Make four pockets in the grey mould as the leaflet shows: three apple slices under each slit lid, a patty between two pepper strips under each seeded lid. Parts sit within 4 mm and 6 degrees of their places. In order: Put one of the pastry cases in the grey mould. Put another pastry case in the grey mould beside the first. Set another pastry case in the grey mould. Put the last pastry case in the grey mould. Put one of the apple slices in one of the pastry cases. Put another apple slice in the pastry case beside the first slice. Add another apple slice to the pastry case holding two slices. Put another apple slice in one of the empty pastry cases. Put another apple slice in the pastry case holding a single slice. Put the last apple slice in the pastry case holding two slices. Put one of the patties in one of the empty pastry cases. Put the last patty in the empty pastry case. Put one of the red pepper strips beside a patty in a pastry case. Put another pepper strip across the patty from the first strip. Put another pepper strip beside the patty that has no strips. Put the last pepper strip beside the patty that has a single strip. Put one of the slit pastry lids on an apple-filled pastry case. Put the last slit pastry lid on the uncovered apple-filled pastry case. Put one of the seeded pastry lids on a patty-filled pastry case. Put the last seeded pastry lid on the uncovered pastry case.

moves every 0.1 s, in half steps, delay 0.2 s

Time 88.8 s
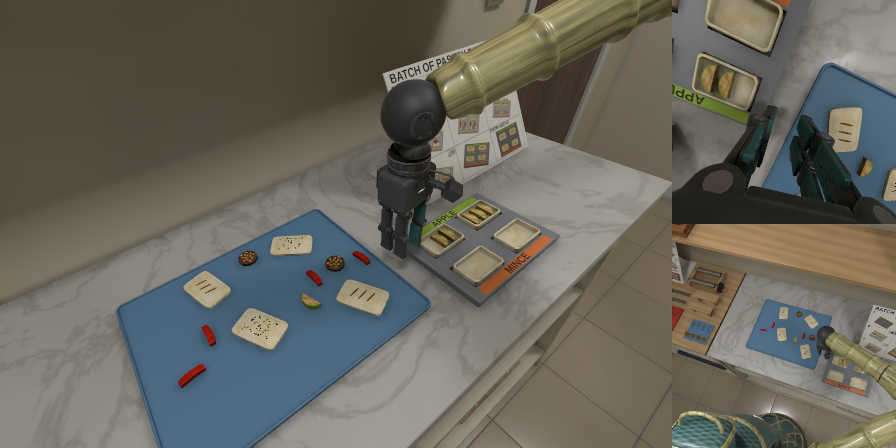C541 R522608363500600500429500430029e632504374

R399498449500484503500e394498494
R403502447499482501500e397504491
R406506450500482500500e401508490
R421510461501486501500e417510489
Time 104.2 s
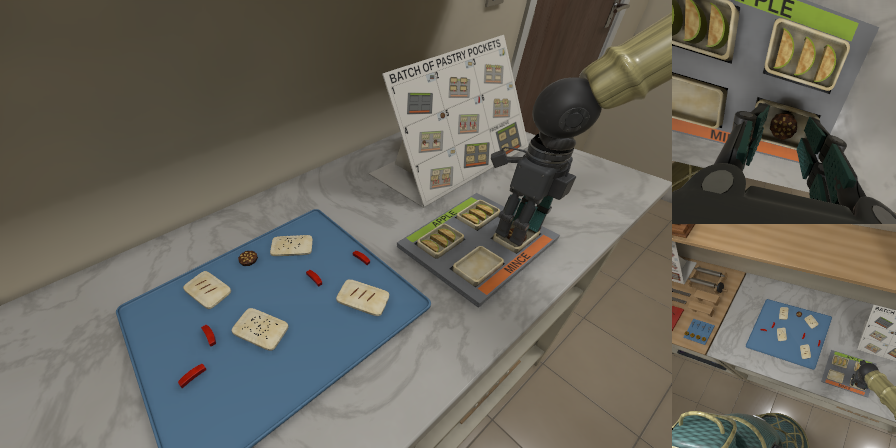C541 R584615377500600500580500560050e671478348

R499484499
R493470498e506492489
R465468497e482488501
R432476497e441482516
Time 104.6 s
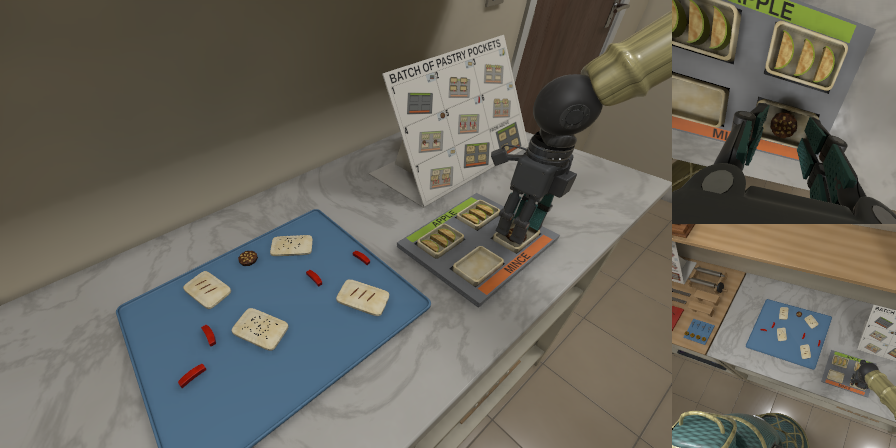C541 R584613377500600500580500559050e671478348

R401486498e407480528
R383494496e389486533
R379498494e384492533
R379498494e385496529
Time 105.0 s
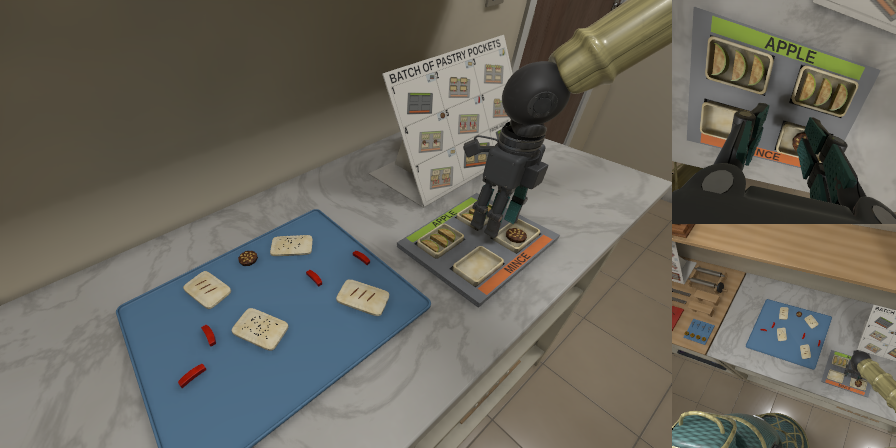C541 R568608376500600500580500560050e660474350

R377498496e388500523
R376500494e390506519
R376500494e392510515
R379500494e393512511
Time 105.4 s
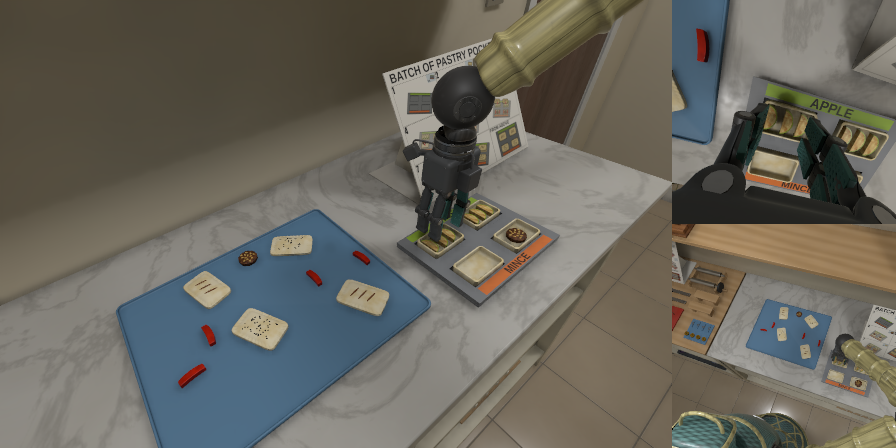C541 R541608375501600500580500559050e634472356

R377500496e396516508
R377500496e399520505
R377498496e401522501
R378498497e401524498
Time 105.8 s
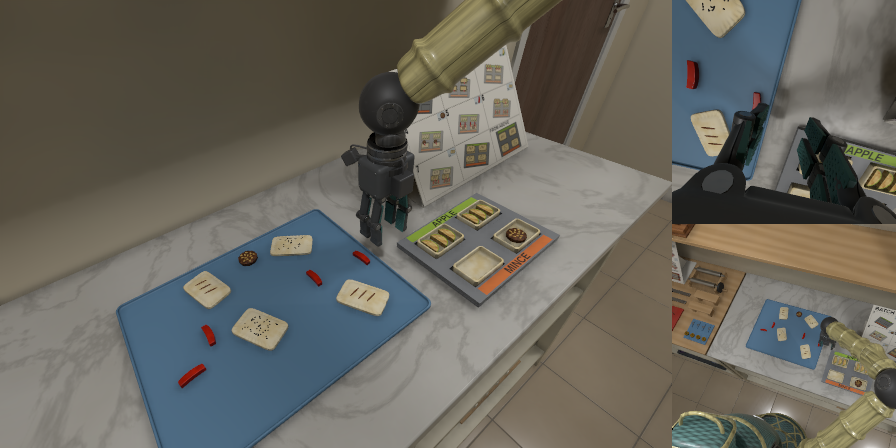C541 R515609374501600500580500560050e610475359

R378500497e401528495
R377500496e403532491
R377500496e406536488
R378500497e406540486
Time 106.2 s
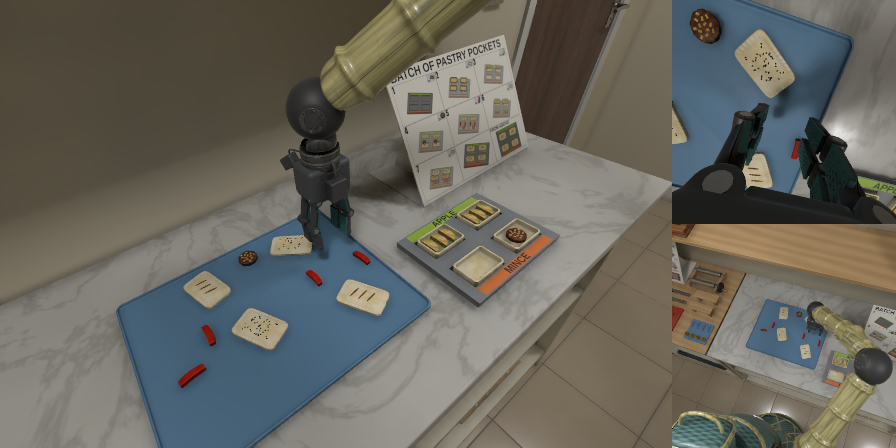C541 R488609373501600500580500560050e588480358

R381502497e407542484
R390506498e413544482
R415514499e430540485
R443518500e451534491
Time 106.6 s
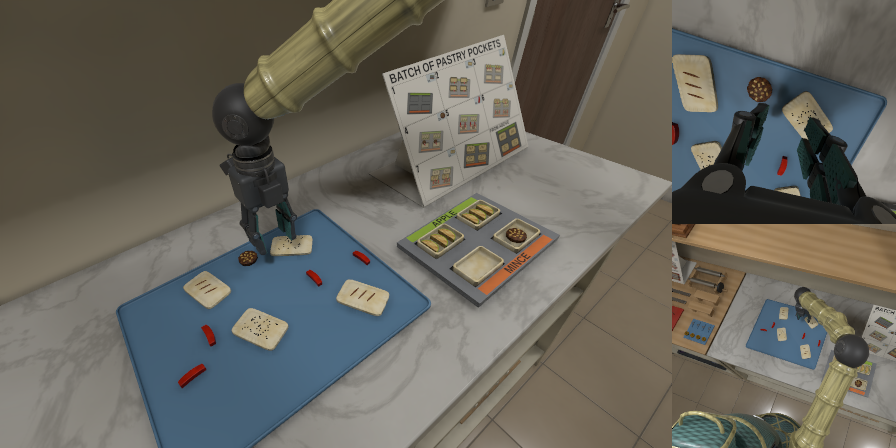C541 R462609372501600499580500560050e567489356

R472512501
hold
hold
hold
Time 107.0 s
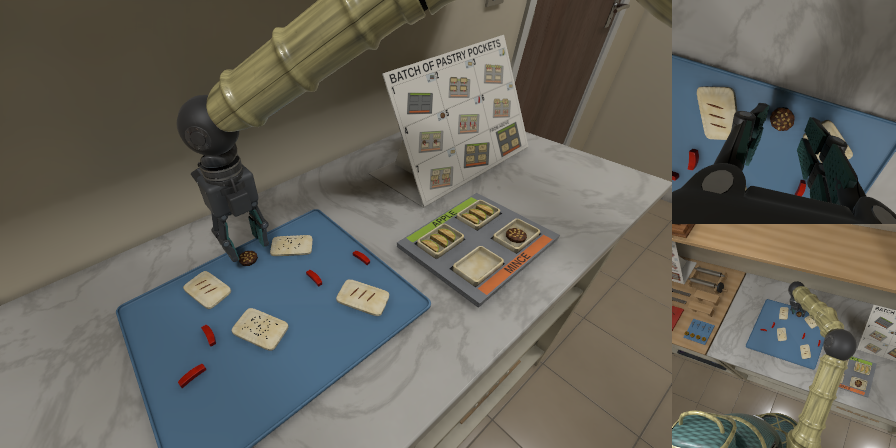C541 R451612372500600500580500560050e556496353

hold
hold
R501500501
hold
R501500501
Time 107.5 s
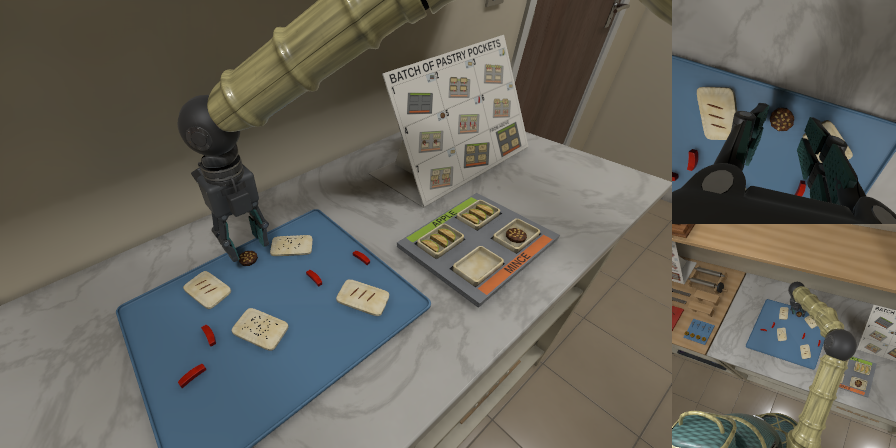C541 R452612372500600500580500560050e556496353

hold
hold
hold
R494516497
R493534495
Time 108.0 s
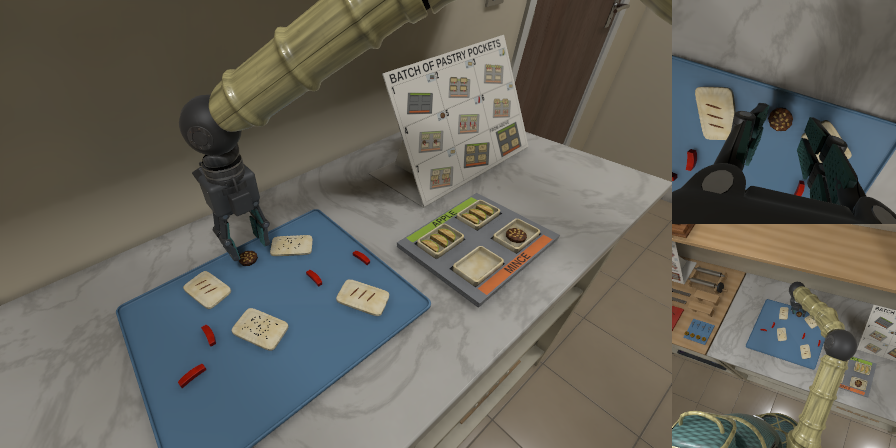C541 R452612372500600500580500560050e556496353

R493536495
R496524498
R501514499
R501508499
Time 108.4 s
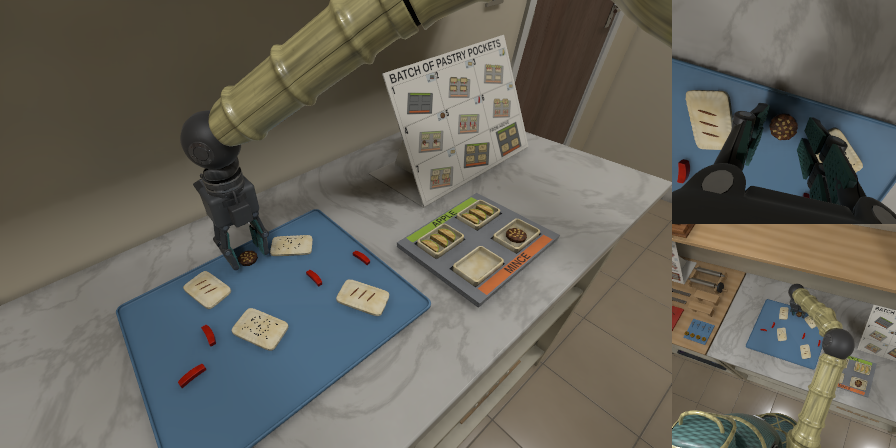C541 R451618371500600500580500560050e554499353

hold
hold
hold
hold
hold
